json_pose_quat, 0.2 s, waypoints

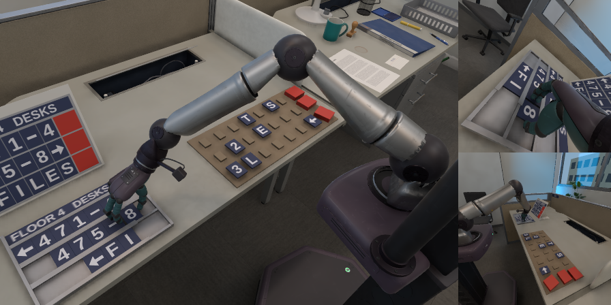R 383 573 23, -3 11 -99, -22 97 11, 49, tips 15 14 124, 24 78 125, 7 78 125, -10 42 57, -22 41 52. Base. Camera -141 657 794, 56 -41 -72, -49 -86 10
{"arm": {"position": [0.383, 0.573, 0.023], "rotation": [0.008, 0.114, -0.992, -0.054], "gripper": 0.049, "thumb": [0.015, 0.014, 0.124], "index": [0.024, 0.078, 0.125], "middle": [0.007, 0.078, 0.125], "ring": [-0.010, 0.042, 0.057], "little": [-0.022, 0.041, 0.052]}, "base": [0.000, 0.000, 0.000]}

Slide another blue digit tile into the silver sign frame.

{"arm": {"position": [0.375, 0.605, 0.023], "rotation": [0.008, 0.114, -0.991, -0.066], "thumb": [0.015, 0.015, 0.124], "ring": [-0.010, 0.042, 0.058]}}
